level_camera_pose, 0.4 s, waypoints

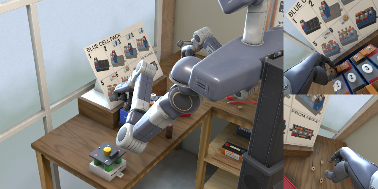R 237 913 1780, 0 100 1, -34 0 94, 16, tips 15 25 124, 16 69 125, 7 43 74, -10 40 66, -21 39 60. L -58 938 1456, 0 100 0, 80 0 -59, 0, tips 4 -36 123, 27 -57 125, 7 -45 70, -10 -42 62, -22 -41 56. Base. Camera 1085, 1 52 85, 100 -1 0
R559728695500600501466500594016t500500500i500500500m500500500r500500500l500500500 L486735614500600500580500441000t500500500i500500500m500500500r500500500l500500500 B500500500

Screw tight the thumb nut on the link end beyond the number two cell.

R559728695500600500465500594016 L485735614500600500580500441011t507509500i493492500m500500498r500500499
